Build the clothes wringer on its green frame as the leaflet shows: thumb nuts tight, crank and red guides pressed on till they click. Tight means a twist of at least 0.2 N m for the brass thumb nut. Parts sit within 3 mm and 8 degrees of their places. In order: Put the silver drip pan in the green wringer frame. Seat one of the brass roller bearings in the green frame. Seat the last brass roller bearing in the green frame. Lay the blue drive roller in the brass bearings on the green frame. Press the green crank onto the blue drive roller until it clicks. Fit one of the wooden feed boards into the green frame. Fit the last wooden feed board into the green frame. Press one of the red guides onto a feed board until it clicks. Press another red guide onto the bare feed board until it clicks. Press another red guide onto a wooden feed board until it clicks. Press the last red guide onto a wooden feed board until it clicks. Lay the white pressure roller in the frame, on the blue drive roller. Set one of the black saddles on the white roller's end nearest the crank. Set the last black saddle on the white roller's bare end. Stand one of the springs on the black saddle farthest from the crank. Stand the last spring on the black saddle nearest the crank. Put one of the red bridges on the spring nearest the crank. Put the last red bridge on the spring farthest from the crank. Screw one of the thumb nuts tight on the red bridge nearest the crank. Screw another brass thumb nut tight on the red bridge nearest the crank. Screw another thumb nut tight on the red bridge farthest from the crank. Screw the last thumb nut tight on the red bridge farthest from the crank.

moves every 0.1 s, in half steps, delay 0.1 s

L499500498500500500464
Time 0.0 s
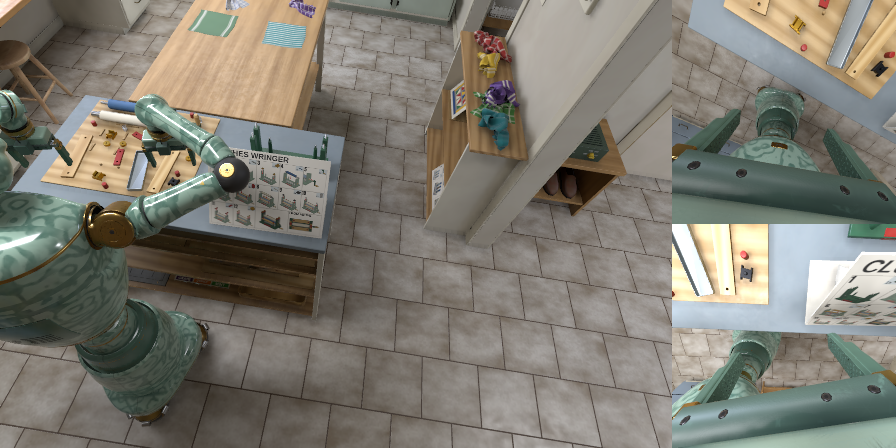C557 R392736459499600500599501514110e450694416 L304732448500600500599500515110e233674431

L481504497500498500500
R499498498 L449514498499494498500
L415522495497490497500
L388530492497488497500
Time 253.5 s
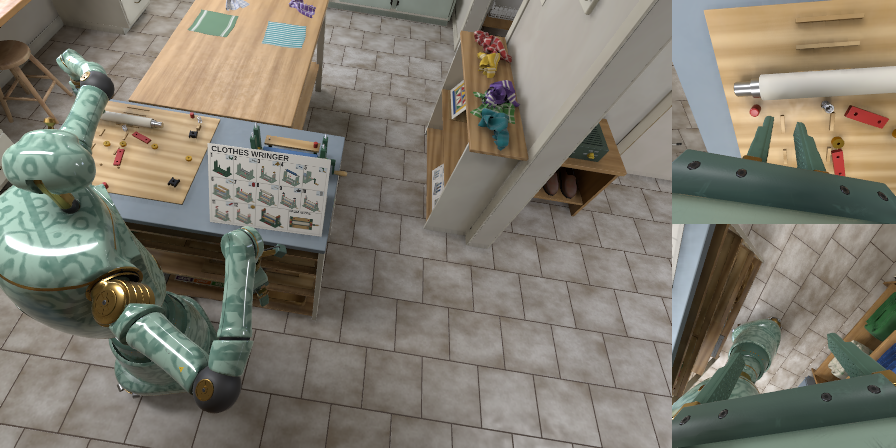C557 R463737359500600501560501420110e457704289 L281780562501600500590500457028e327707509

B482518500
B485515500
B488512500
B490509500
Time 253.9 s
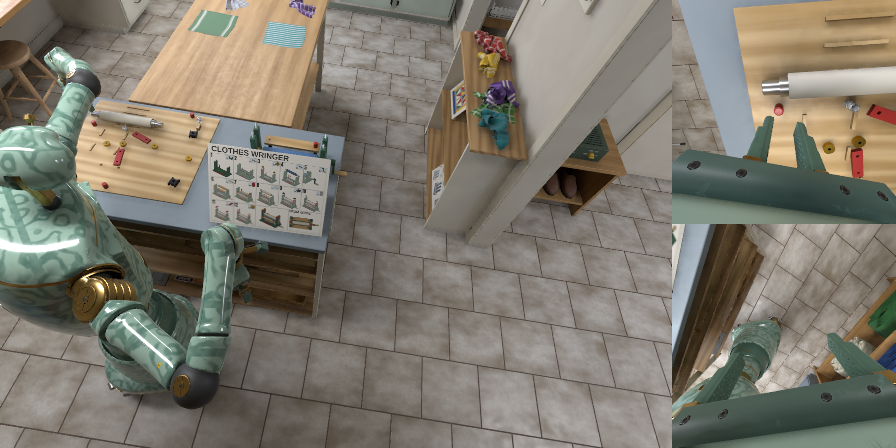C557 R453737361500600501560501420110e448704290 L272780564501600500590500457028e317707511

B493507500
B496505500
hold
hold
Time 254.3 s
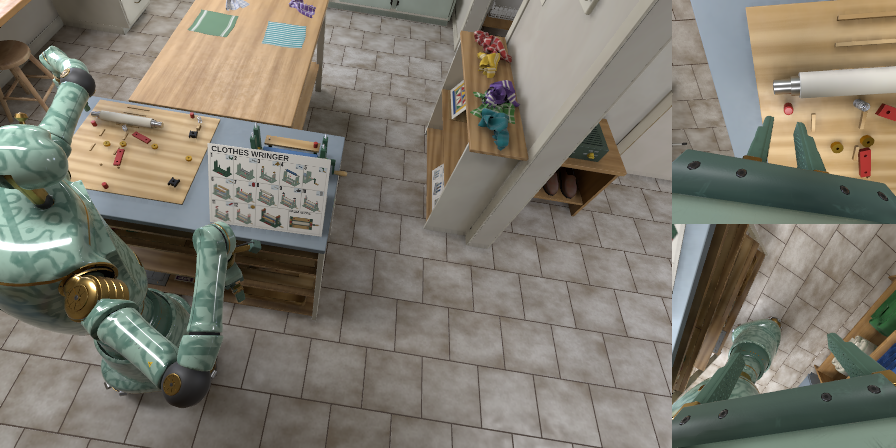C557 R450737361500600501560501420110e445704291 L269780564501600500590500457028e314707511

hold
hold
hold
hold
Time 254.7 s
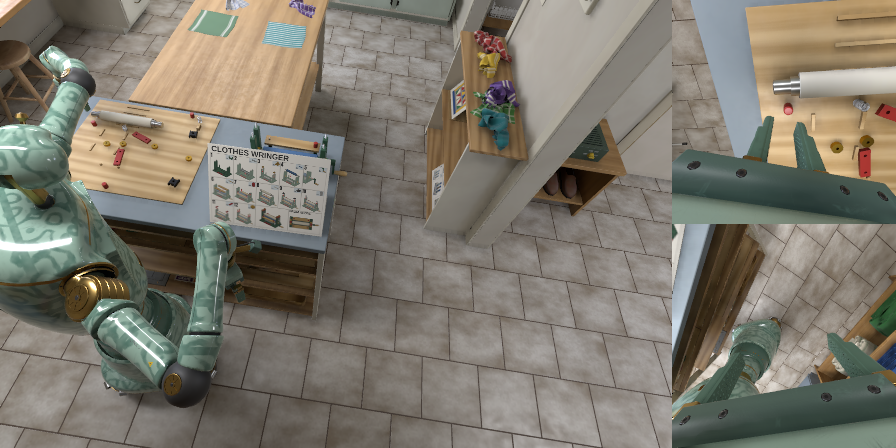C557 R450737361500600501560501420110e445704291 L269780564500600500590500457028e314707511

hold
L500502498
L500514496
L502528494
L502528494
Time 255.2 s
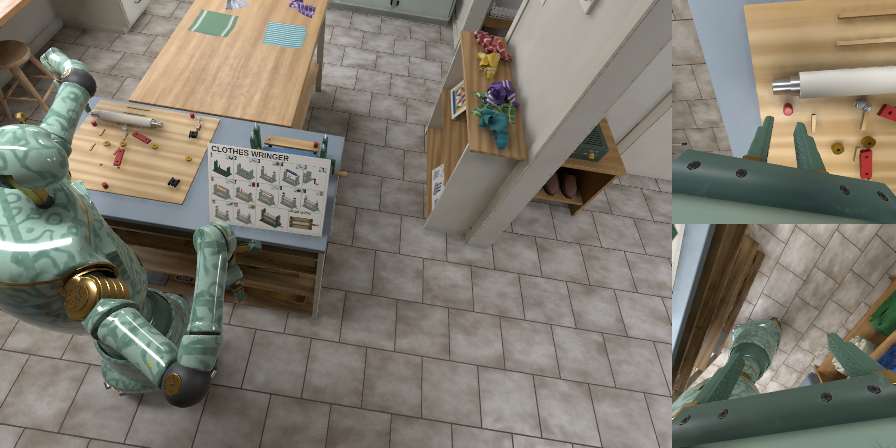C557 R451737361500600501560501420110e445704291 L269783564500600500590500457028e315708511

L502520494
hold
L500502498
hold
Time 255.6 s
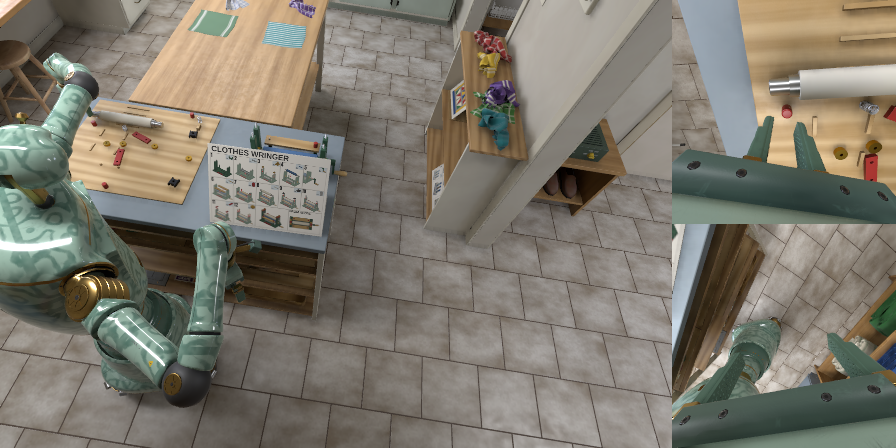C557 R451737361500600501560501420110e445704291 L270786563500600500590500457028e316710512

hold
L504512498500500502508
L506526498
L506542498
L504548500
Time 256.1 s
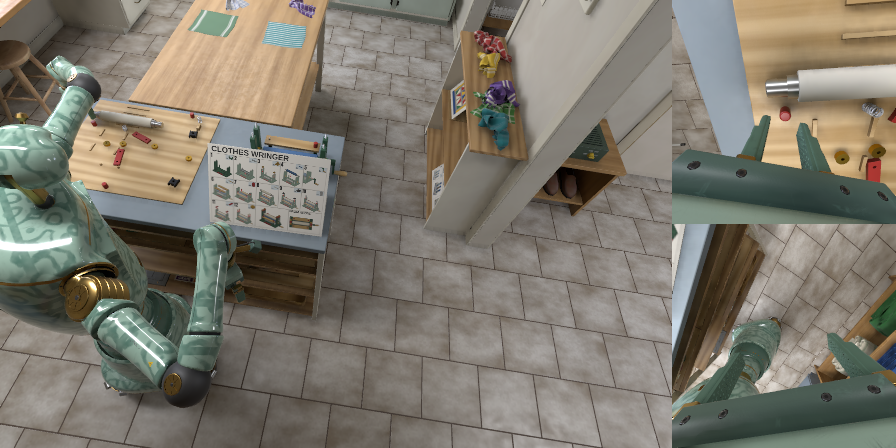C557 R451737361500600501560501420110e445704291 L271791563500600500590500457036e316713512

L500542498
L498532498
L500520500
L500512500
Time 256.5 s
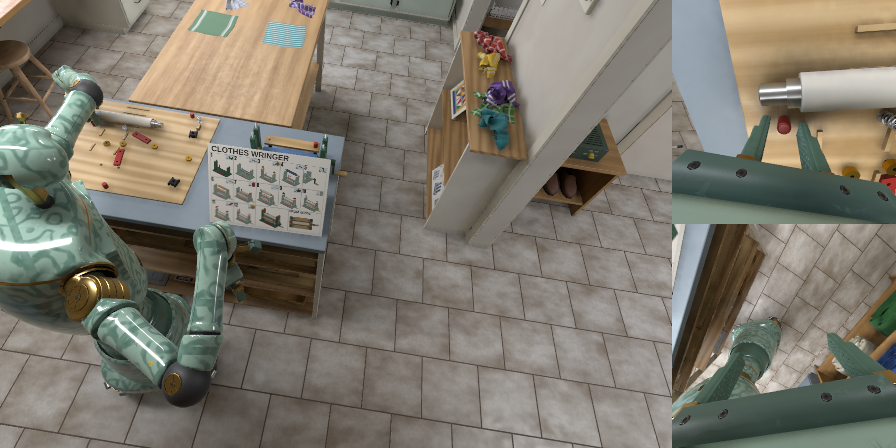C557 R451737361500600501560501420110e445704291 L271798563500600500590500457036e316717512

L500506500
hold
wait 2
L500498500500500500464
hold
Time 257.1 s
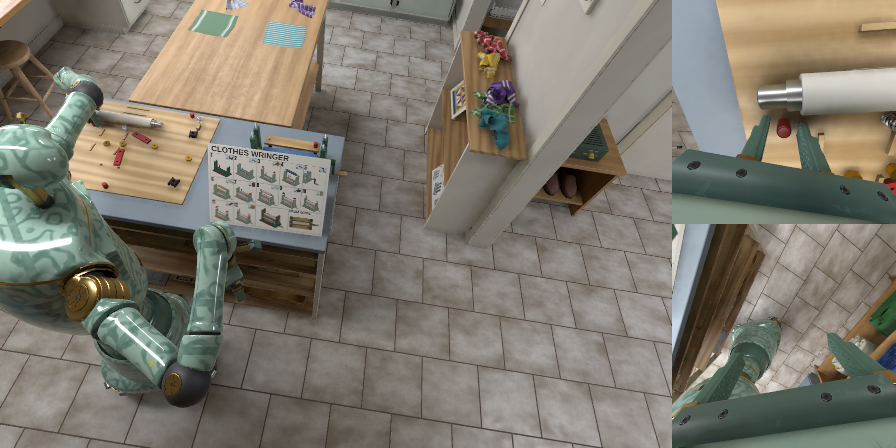C557 R451737361500600501560501420110e445704291 L271799563500600500590500457036e315718512

hold
hold
L500490498
L500474498
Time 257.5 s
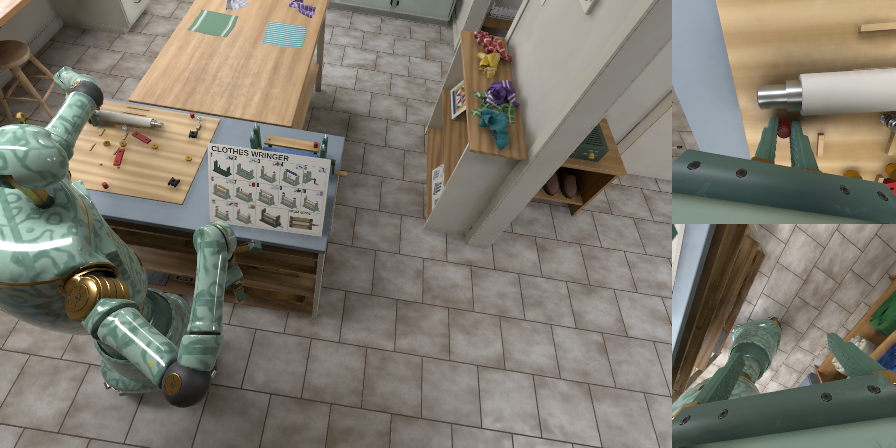C557 R451737361500600501560501420110e445704291 L271799563500600500590500457016e316718512

L500454500
L498440500
L498438498
L500446498e502460498
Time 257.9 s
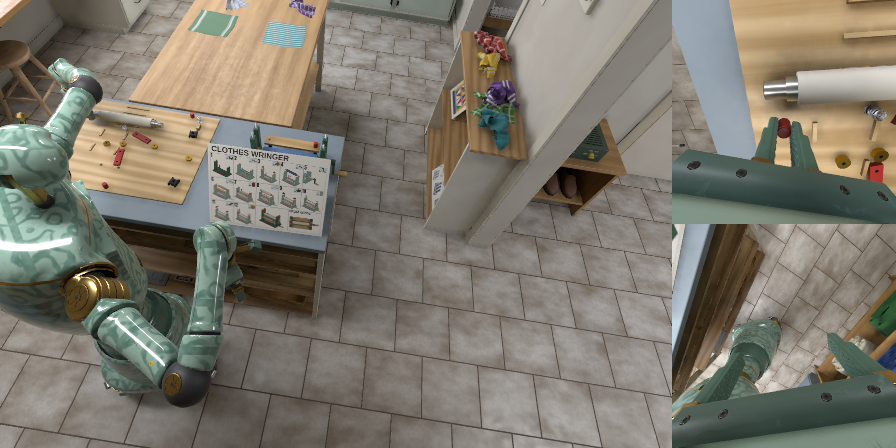C557 R451737361500600501560501420110e445704291 L271789563500600500590500457016e317713512

L500460498
L500472500
L500484500
L500494500
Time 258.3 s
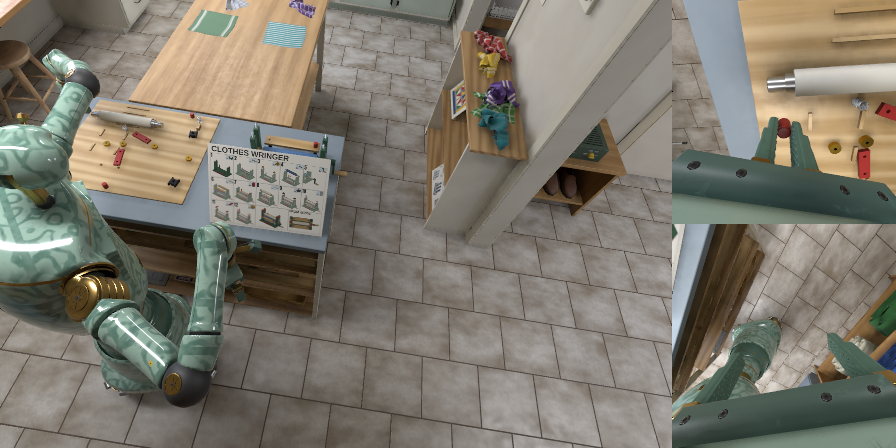C557 R451737361500600501560501420110e445705291 L271781563499600500590500457016e318707511

hold
hold
B501499499
L498498500 B503496497
B507492495
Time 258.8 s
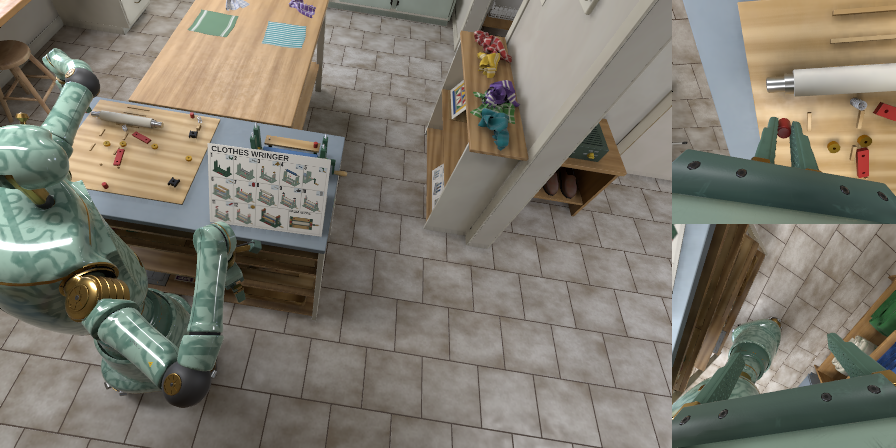C557 R451737361500600501560501420110e445705290 L272781563500600500590500457016e319706511

B511487492
B515483489
B518479487
B521476485
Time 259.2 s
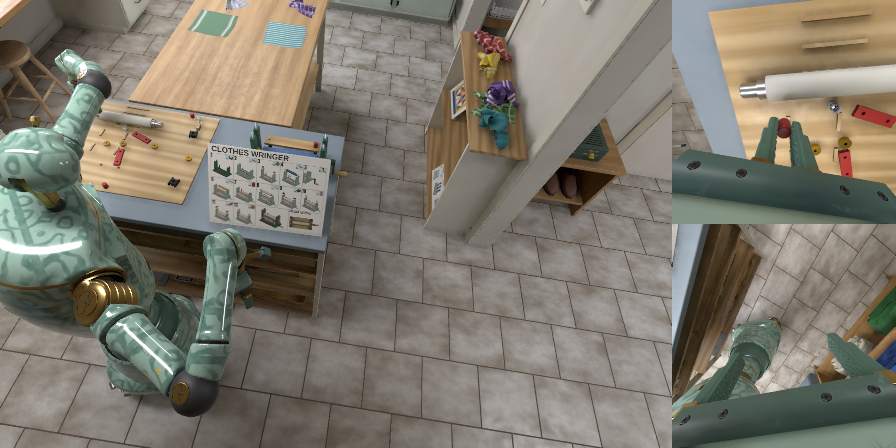C557 R458737356500600501558501418110e450705287 L284781563500600500589500455016e327706510

B524472482
B526469480
B528467479
B529466478
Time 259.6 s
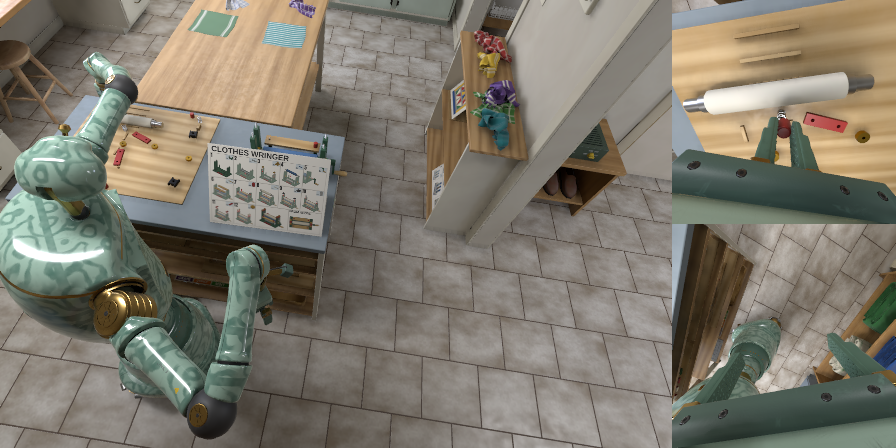C557 R472737345500600501553501415110e460705277 L310781561500600500587500450016e349706506

B530465477
B531464477
B531464478
B529465478
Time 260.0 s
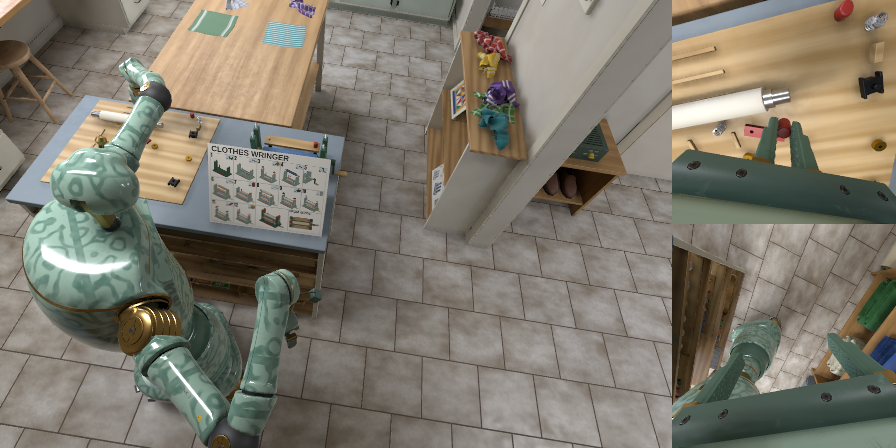C557 R489737332500600501548501412110e472705265 L342781558499600500583500444016e377706500

B528466478
B527468480
B525471482
B523474483
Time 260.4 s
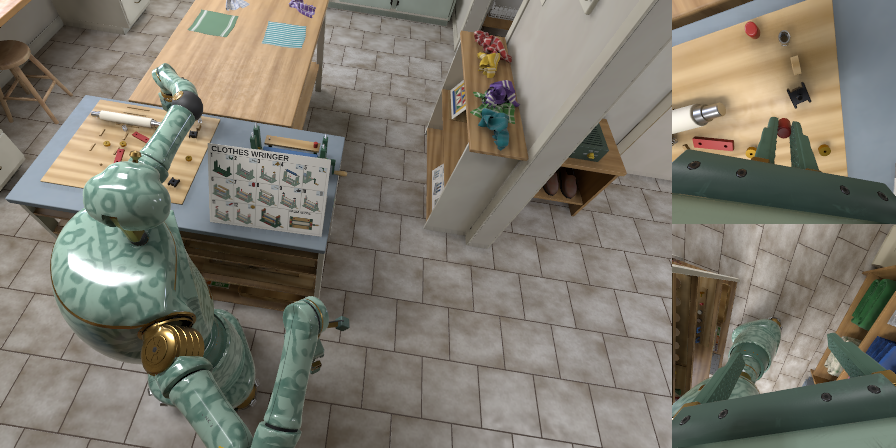C557 R504737317500600501542501409110e483705251 L371780552499600500580501439016e403706493

B520477485
B516481488
B512485491
L498500500500500498500 B509490493
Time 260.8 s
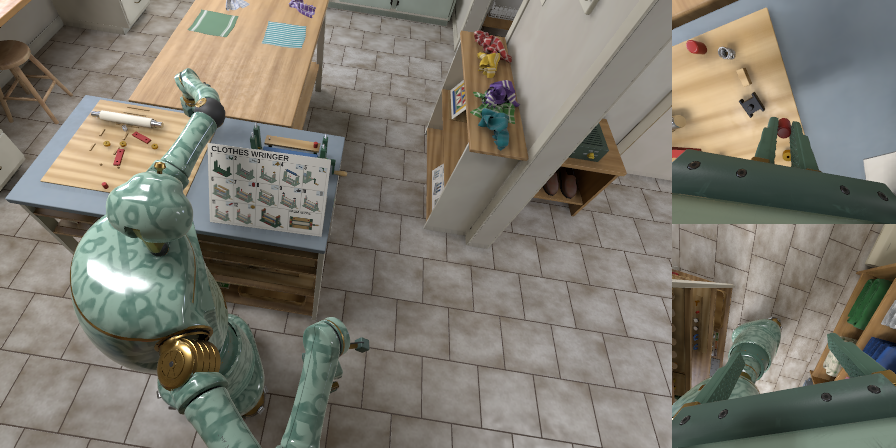C557 R514738307500600501538501408110e491705240 L391780547499600500577501436016e423706486

B505494496
hold
hold
hold
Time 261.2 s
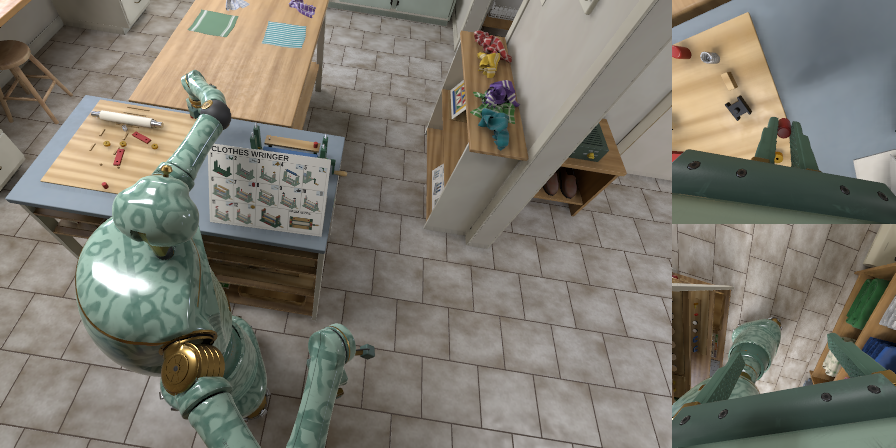C557 R516737305500600501537501407110e492705239 L394780547500600500576500435016e426706485

hold
hold
L501468498500516500500
L507434496500536500500
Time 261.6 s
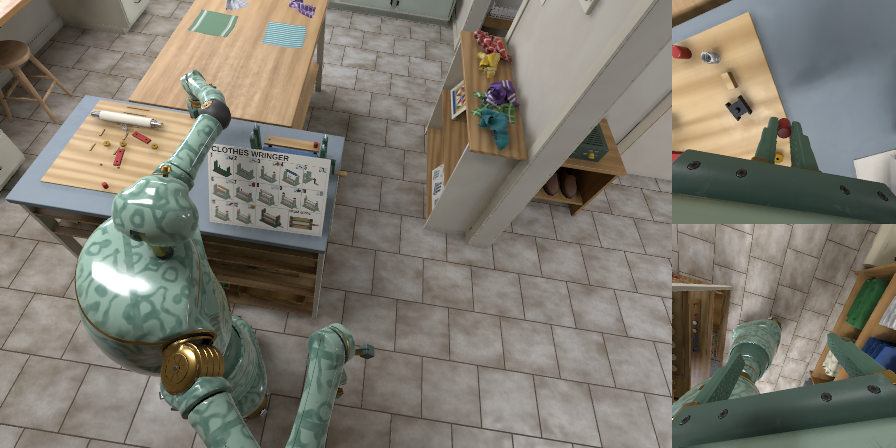C557 R515738305500600501537501407110e492705239 L394780546500600500576500435016e426706485

L520404491500552500500
L536390485500562500500
L554392477498568500500
L573402470498568500500e543436455
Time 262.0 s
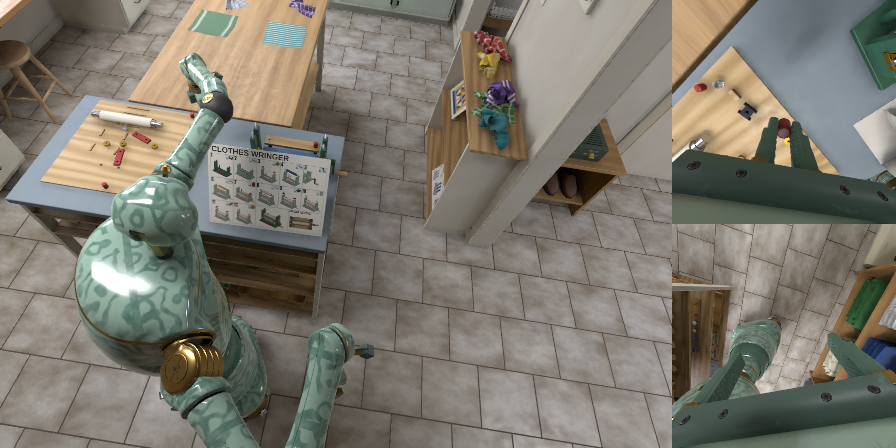C557 R515737305500600501537501407110e492705239 L401757544500600501538501408017e432692479

L590420464498568500500
L603436457498568500500
L611456455498570500500
L616470454500570498500
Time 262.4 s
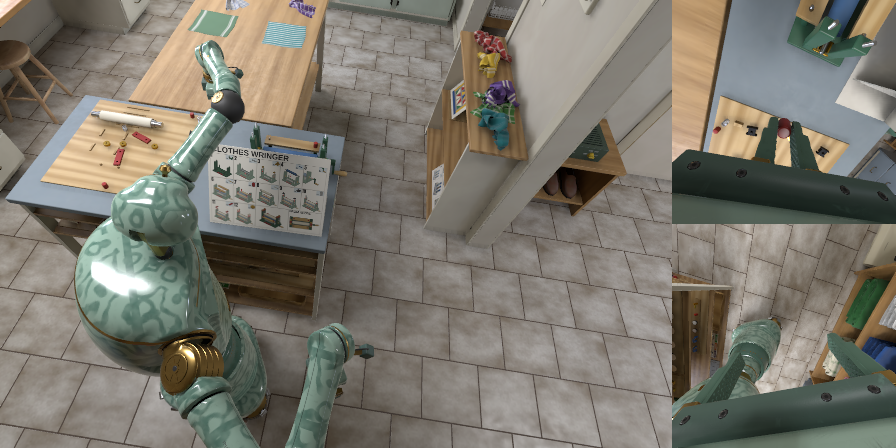C557 R515737305500600501537501407110e492705239 L419744536499600501495501400016e441684470

L618482453500568498500
L618488451498568500500
L618496451498568500500e544496442
L620502451500568498500e540498443
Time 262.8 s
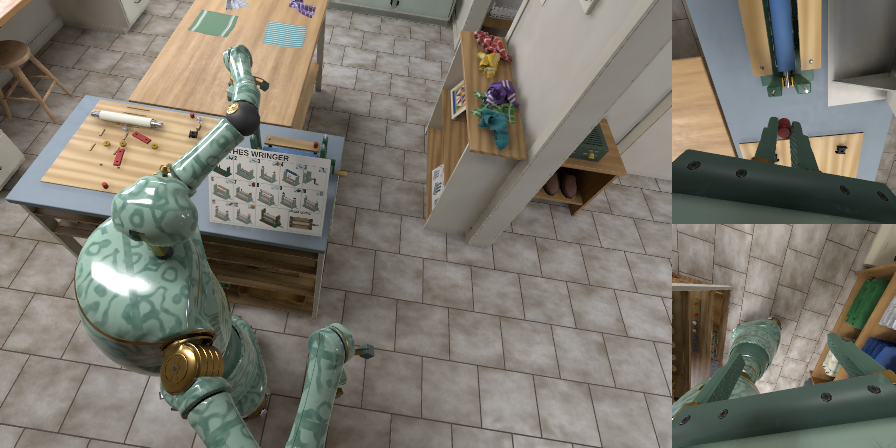C557 R515737305500600501538501407110e492705239 L444740526499600500447500415016e453682456

L618508453500568498500e537508450
L618512453500568500500e534514455
L616520454500568500500
L614526454500568498500
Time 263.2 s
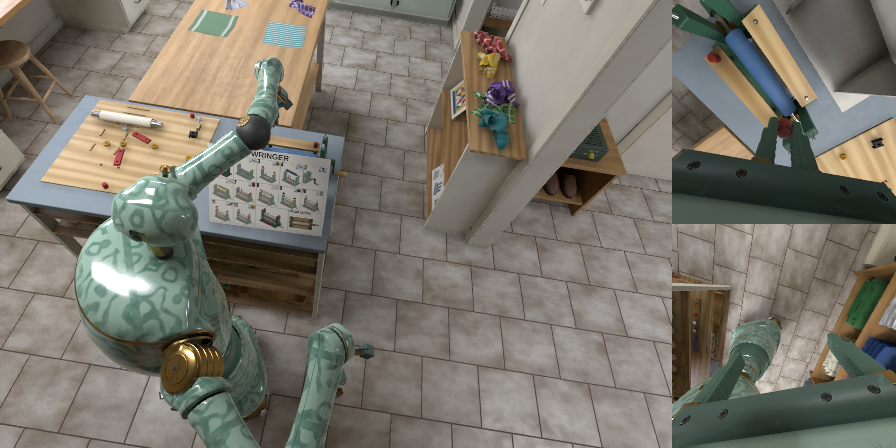C557 R515738305500600501537501407110e492705239 L469742516499600501413500451016e462683445

L611536457500568498500
L607548458500566498500
L596566463500566498500
L581582468500566498500
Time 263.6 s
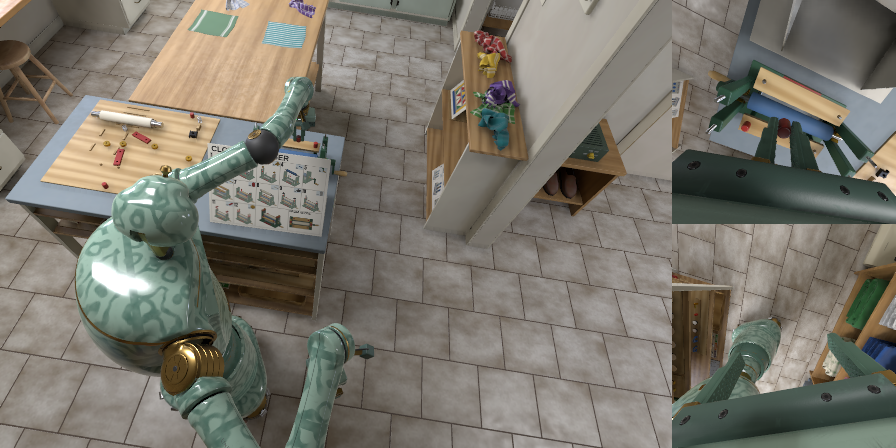C557 R515737305500600501537501407110e492705239 L493751506500600500400500499016e467690439

L553584481501556498500
L527578492501544498500e510542500
L508558498502526500500
L500538500500512500500
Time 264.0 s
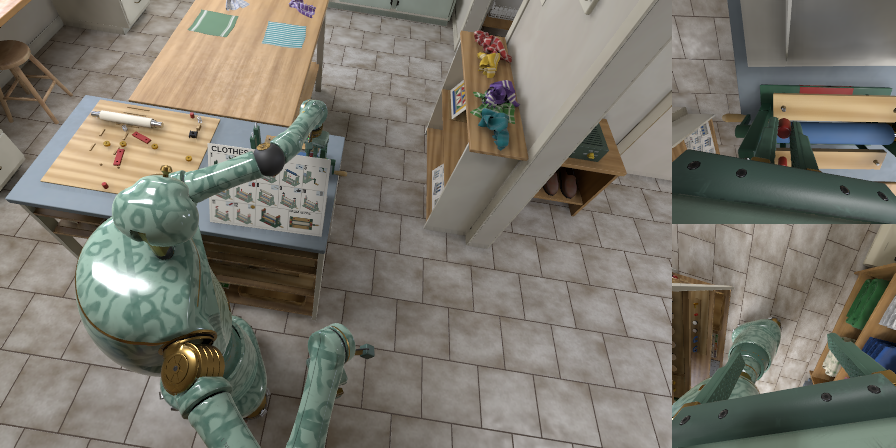C557 R516737305500600501537501407110e492705239 L503768502500600500407500537016e471701438

L498518500
hold
hold
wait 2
L499508494
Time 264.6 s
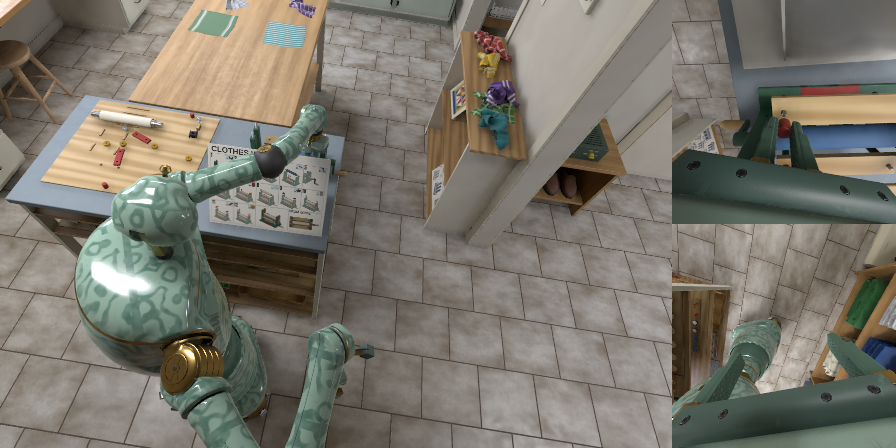C557 R515737305500600501537501407110e492705239 L503772502500600500408500539016e471704438

L498514490502500500500
L498512492
L499506496
hold
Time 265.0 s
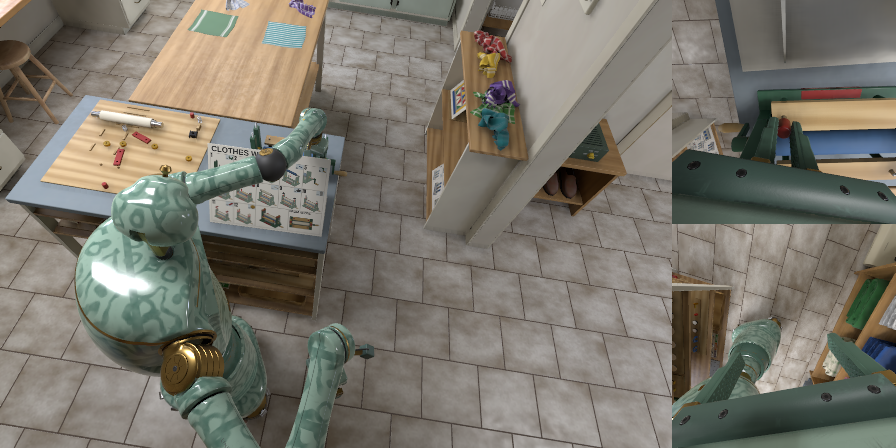C557 R515737305500600501537501407110e492705239 L503774501500600501408500539016e472705436

hold
L500500500
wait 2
L498500500
L498502500498500500500
L498506500
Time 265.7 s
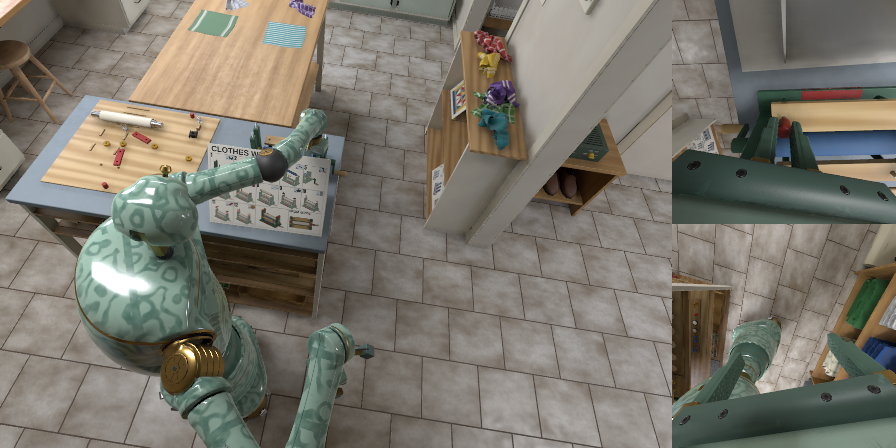C557 R515737305500600501537501407110e492705239 L503775501500600501408500539016e472706437

L500508500
L500510500
L500510500
L498510500
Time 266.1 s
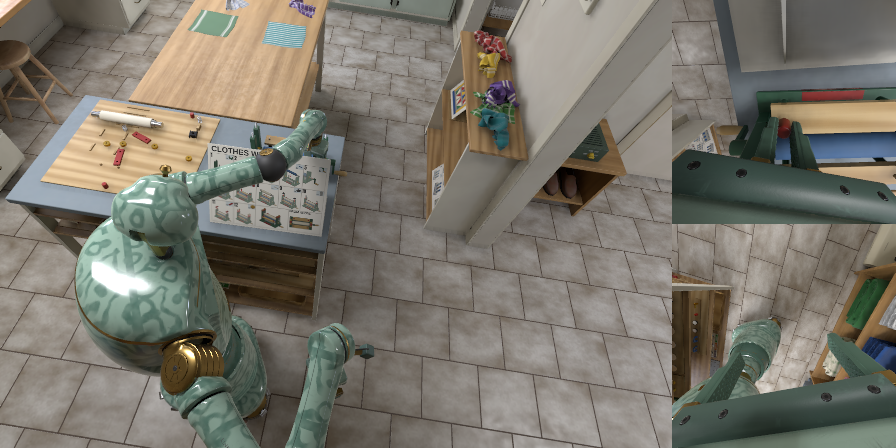C557 R515737305500600501537501407110e492705239 L503777501500600500408500539017e472707437

L500510500
L500508500
L500510500
L500516500
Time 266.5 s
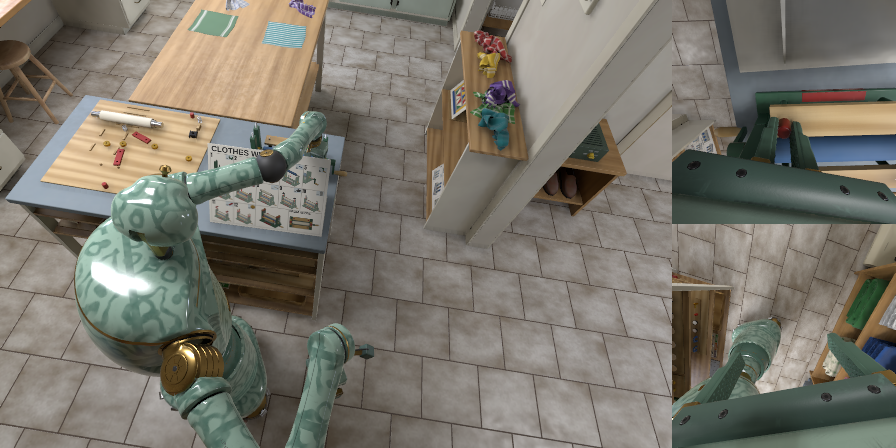C557 R515737305500600501537501407110e492705239 L503778501500600500408500539016e472708437

L500518500
L500502502500500500500
hold
hold
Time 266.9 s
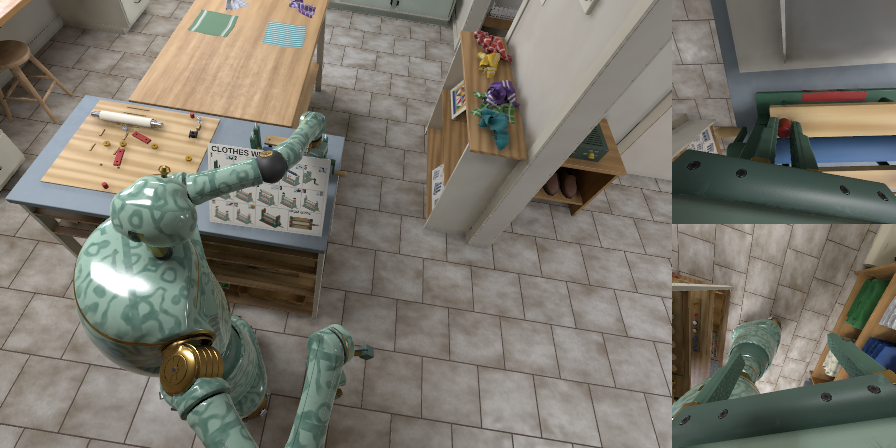C557 R515738305500600501537501407110e492705239 L503778501500600500408500540016e472708437

hold
hold
L500500502
L500498502
L500496502
hold
hold
hold
L500500500500500500500
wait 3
L500500500500500500511
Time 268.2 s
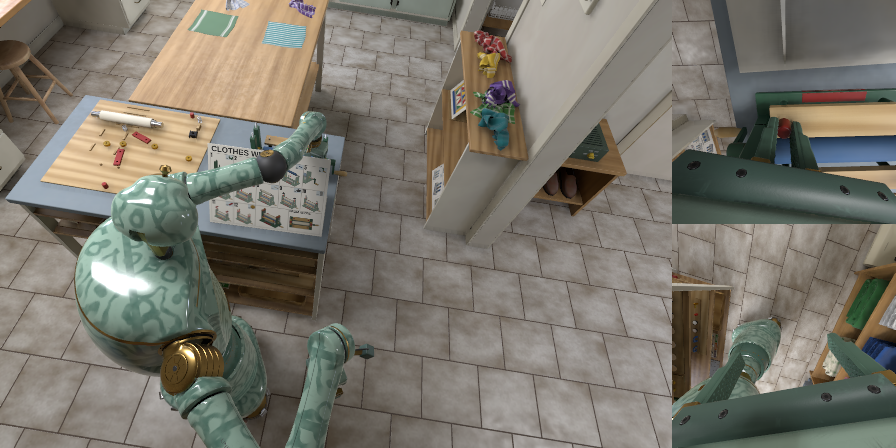C557 R515737305500600501538501407110e492705239 L503778501500600500408500539016e472708437

hold
hold
L498498500
L498486500
L498454500500496500500
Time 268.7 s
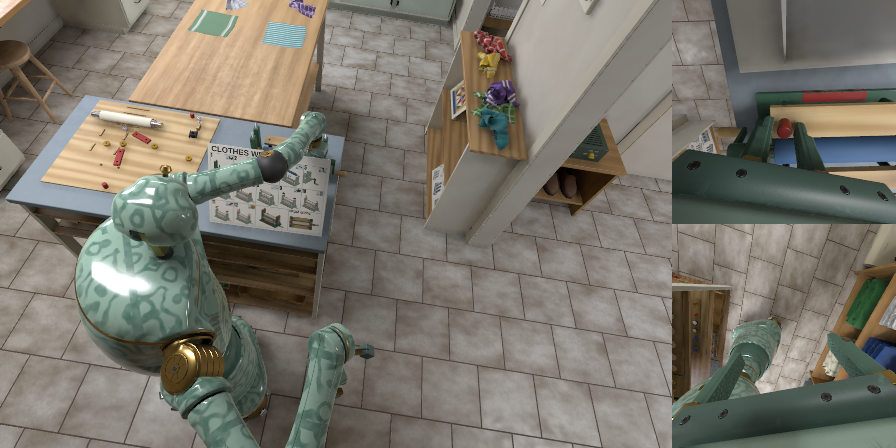C557 R515737305500600501537501407110e492705239 L503778501500600500408500539027e472707437

L498420500500490500500
L492392502500476500500
L481380505500464500500
L463378509500458500500
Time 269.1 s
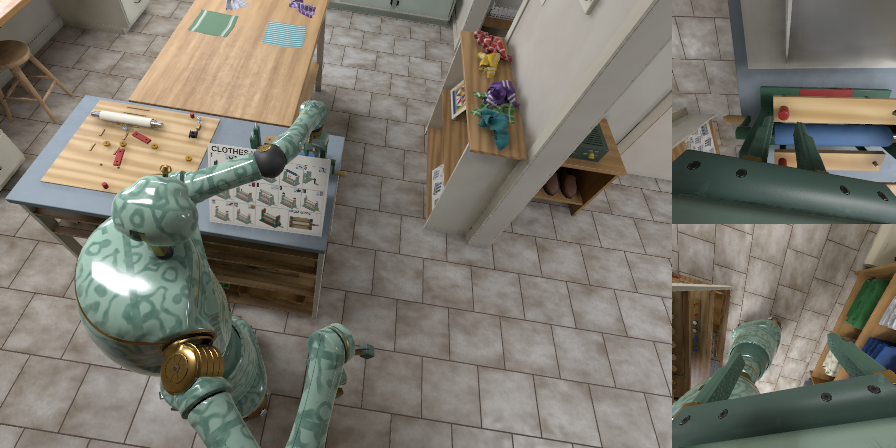C557 R515737305500600501537501407110e492705239 L502763501500600500405500531027e471700436

L442390516498458500500e471428501
L417412522498458500500e471434507
L395442527498460500500
L382474530500460500500
